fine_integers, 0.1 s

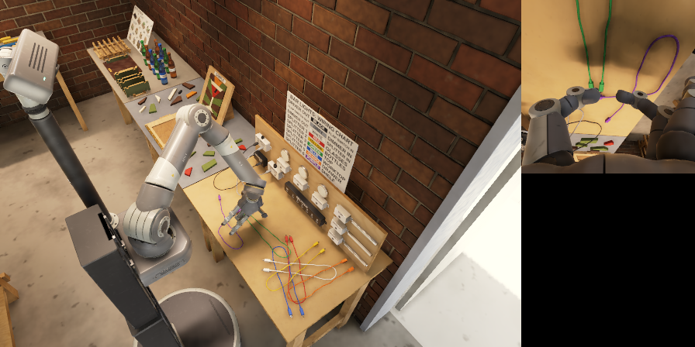R 504 110 926, -3 20 -98, -99 -12 1, 24, tips 0 -25 158, 30 124 157, 0 23 160, -30 125 157. Base. Camera 19 -713 2280, 38 56 -74, 83 -56 0
50356,10988,92587,-22447,19998,2385,2423,0,-2479,15765,3034,12429,15706,0,2274,15968,-3034,12455,15718,0,0,0

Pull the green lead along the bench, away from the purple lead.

51039,11137,90193,-21915,20671,1932,2411,0,-2510,15778,3034,12433,15701,0,2266,15976,-3034,12455,15730,6,1,-2
